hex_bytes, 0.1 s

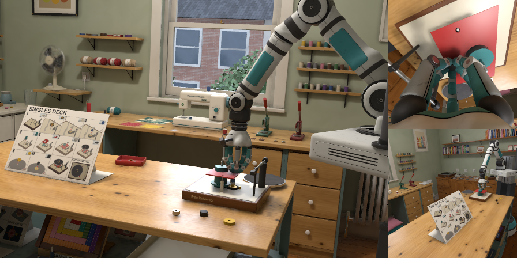R 179 421 1572, 0 100 1, 8 -1 100, 9, tips 0 -13 146, 12 -4 147, 7 10 147, -7 10 146, -12 -4 147. Base. Camera 538, 1 17 98, 100 -5 0

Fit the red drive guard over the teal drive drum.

80380481F800800800FFF800800800800800800800800800800800800800800800800800800
